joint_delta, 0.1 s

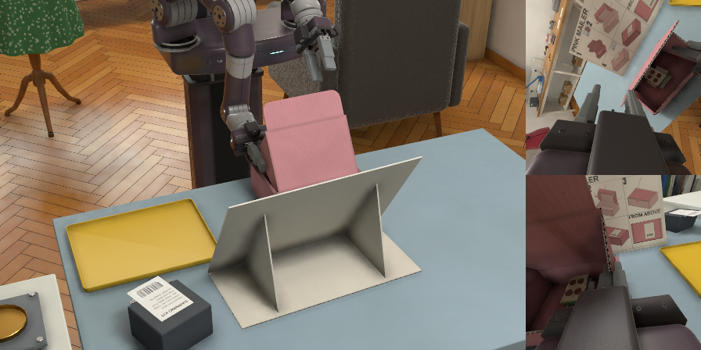R joints -18 49 48 94 18 -90 2, 525 -107 105, 98 0 -18, 1 -100 2, 6. L joints -24 6 17 126 37 -24 -91, 491 55 307, 79 -8 -61, -61 -31 -73, 46. Torso joints 794. Base. Camera 2004 -647 1044, -80 29 -52, 35 94 -2

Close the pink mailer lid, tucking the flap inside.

R500500500499500502500498 L503573430466617546295500 B500500500
